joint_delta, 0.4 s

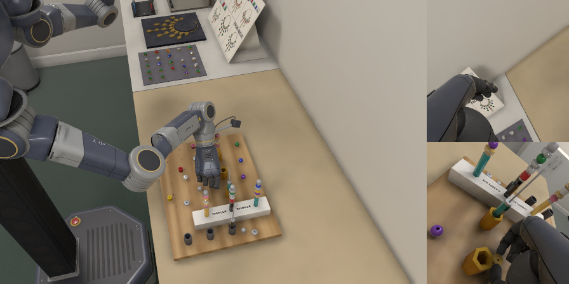R joints 6 59 -82 51 35 -106 142, 538 -154 26, 3 -4 -100, -11 -99 3, 6, tips 17 30 107, 18 59 108, 6 43 74, -10 40 66, -21 39 59. L joints 47 77 -28 93 52 -116 13, 505 339 416, 0 0 -100, -100 0 0, 96, tips 15 12 123, 21 -106 124, 4 -106 125, -13 -107 122, -28 -104 102. Torso joints 626. Base. Camera 390 -814 974, 14 65 -74, 97 -23 -1

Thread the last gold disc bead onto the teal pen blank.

R549584486607563412490494t501505498i501497498m500500495r500500496l501500497 L500499500501500500500500 B500500500
